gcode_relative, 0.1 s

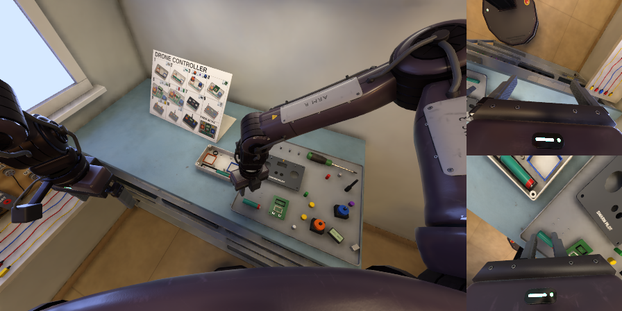R 411 -80 65, -3 1 -100, 33 -94 -2, 29. L 337 280 232, 0 0 -100, 24 97 0, 110. Base. Head -5 53. Camera 129 -5 649, 60 -6 -80, -9 -100 0

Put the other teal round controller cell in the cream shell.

T1 G91 G1 X-7.6 Y-4.6 Z-1.1 A-0.1 B-0.4 C9.6 S29.4
